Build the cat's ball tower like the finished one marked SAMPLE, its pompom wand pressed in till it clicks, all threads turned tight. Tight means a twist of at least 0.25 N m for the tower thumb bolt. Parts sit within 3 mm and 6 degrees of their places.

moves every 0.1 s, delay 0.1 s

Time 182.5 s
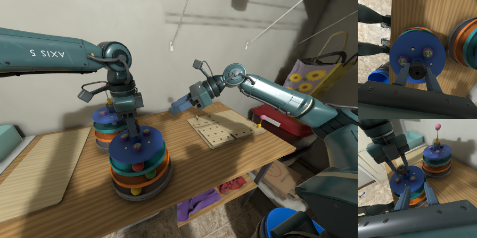C532 R492549343416555501501500600034e601543309 L459559326501600501466500594039e413498268

R515505511499508484500 L500503499
R516505511498509484500 L500502499
R517505511498510484500
R518505511498510484500e494486504
R518505511497510485500e494487504
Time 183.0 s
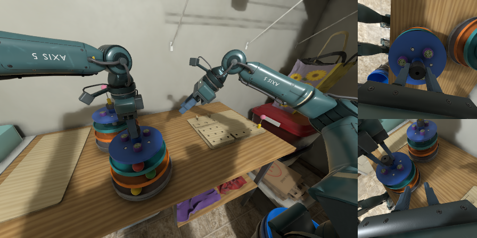C532 R500551349437577511517500599034e598538312 L459560327501600501466500594039e412499268

R518504512497511486500
R518504512496512487500
R517504510496511489500
R513503508498509493500
R508502505499505496500
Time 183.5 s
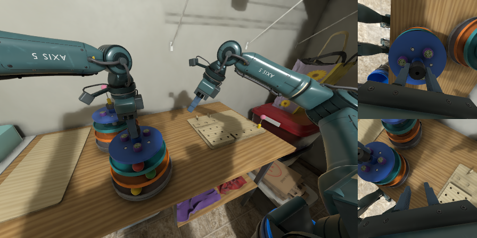C532 R510554355458589516536500593034e595533314 L459560327501600501466500594039e413499268

R504501503499502498500
R501500501
hold
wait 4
R499500499
hold
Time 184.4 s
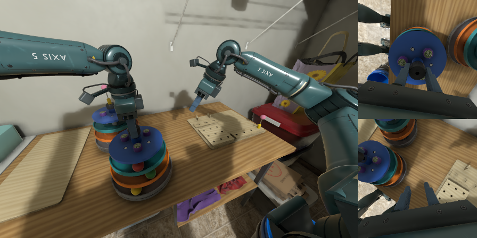C532 R511554356461591516539500592034e594532314 L459560327501600501466500594039e412499268

hold
hold
R508503504501505501500 L500502499500511500500
R517507508501510502500 L500502499500524500500
R525511511501515503500 L500502499500538500500
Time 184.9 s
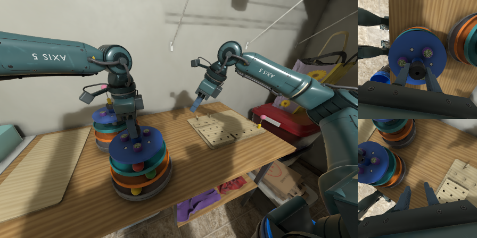C532 R512554356461590518541500591034e595533314 L459560327501600501471500596039e412499268

R529514513502518503500 L500502499500548500500
R531514514502519503500 L500502499500553500500
R532514514503519503500 L500502499500555501500
R532514514503520503500 L500502499500556501500
R532514514503519503500 L500502499500556500500
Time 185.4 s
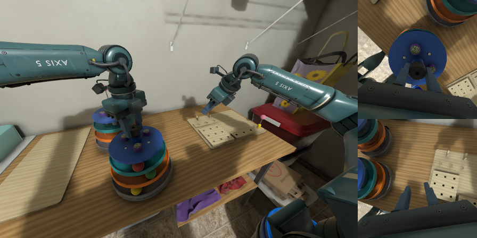C532 R528562363465587535569500572034e605537305 L459560327500600500557500582039e410505270

R532515514503519503500 L500501498500556500500
R533515514503519502500 L500501498500556500500
R533514513503520502500 L500501498500556500500e498508503
R533513513504520502500 L500501498500556500500
R533513513504519501500 L500501498500556500500
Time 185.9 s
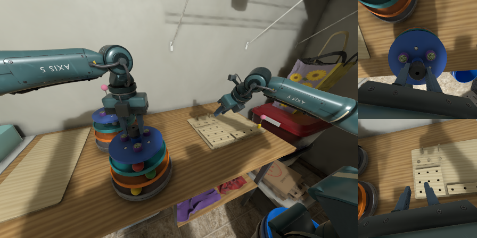C532 R545569371476583550590500544034e613539295 L459560327500600500600500498039e408510272

R533514514504519501500 L500501498500556500500
R534514514504520501500 L500501499500556500500
R534514513504520501500 L500501499500557500500
R534514513504519501500 L500501499500557500500
R534514512504519500500 L500500499500556500500e498505501
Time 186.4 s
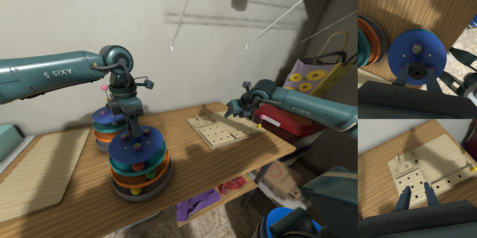C532 R563576378493579561599500510034e617541289 L459561327500600500553500415039e407515274

R534514512504519500500 L500500499500555500500
R534514512504520500500 L500500499500556500500
R534514512504520499500 L500500499500556499500
R534514512504519499500 L500500499500555499500
R534514511504519499500 L500500499500555499500
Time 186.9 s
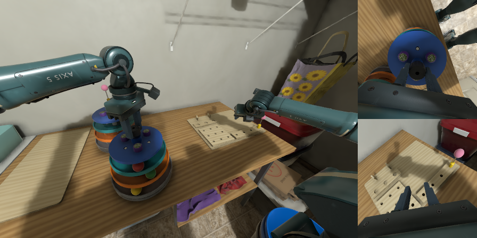C532 R580584384516574565597500475034e617542288 L459561327500600500458500409039e407518275

R534513511503519499500 L501500499501555500500
R534513510503520498500 L501500499501556500500
R534513510504520498500 L501499499500555499500
R534514510504519497500 L501499499500554499500
R534515510503519497500e491503515 L501499499500555499500
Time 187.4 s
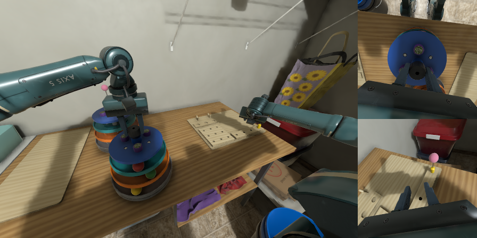C532 R599591390540569560583501444034e615543292 L459561327499600500401499484039e406522276

R534515509502519497500e490501516 L501499499500556499500
R532515509503518498500e488503517 L501499499500552499500
R525516507502514498500e489507514 L501499499500533500500
R517516504501510498500
R508510501501505499500
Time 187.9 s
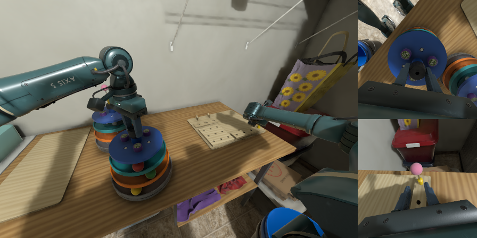C532 R614599394560565548563500422034e610545300 L459561327499600500419499558039e406525277

R503504500
hold
hold
L501499499500500499511
hold
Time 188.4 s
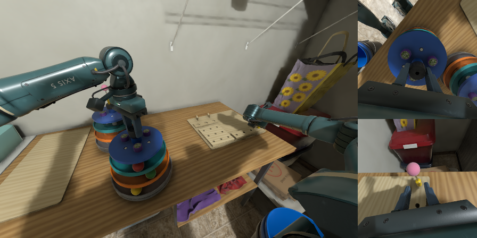C532 R615601394561564547560500420034e608547301 L459561327500600500419499559039e406525277

L501499500500500500500
hold
L500500501500498500500
L500500500500489500500
L500500500499477500500
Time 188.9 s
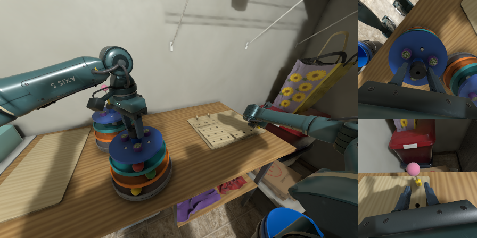C532 R615601395561564547560500420034e608547301 L459561327500600500418500557050e406525277

L500500500499463500500e500493498
L500500500500453500500
L499499500500447500500
L500500500500446500500
L499500500500444500500
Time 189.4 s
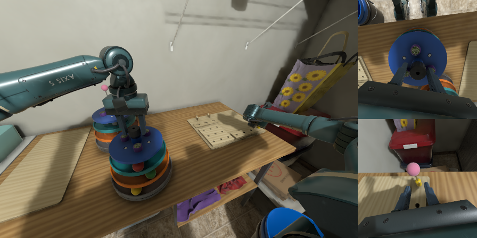C532 R615601395561564547560500420034e608547301 L459561327500600500401500485050e406522276

L500500500500445500500
L500500500500445500500
L500500500500445500500
L500500500500445500500
L500500500500445499500e500491497
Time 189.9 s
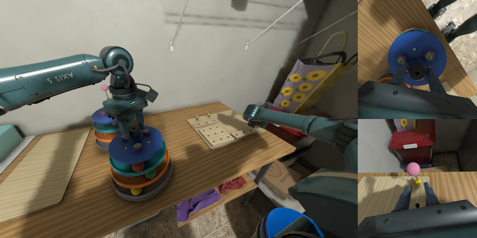C532 R615601394561564547560500420034e608547301 L459561327500600500458500409050e406520276

L500500500500445499500
L500499500500445500500
L500500500499444500500
L500500500499444500500
L500500500500445500500
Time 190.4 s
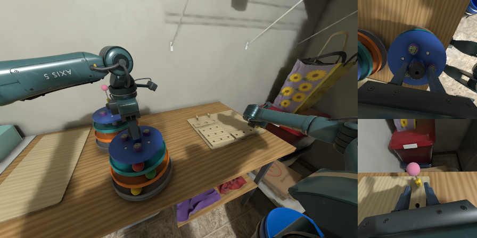C532 R615601395561564547560500420034e608547301 L459561327500600500553500415050e407516274

L500500500500445500500
L500500500500445500500
L499500500500445500500e502488496
L500500500500445500500
L500500500500445500500
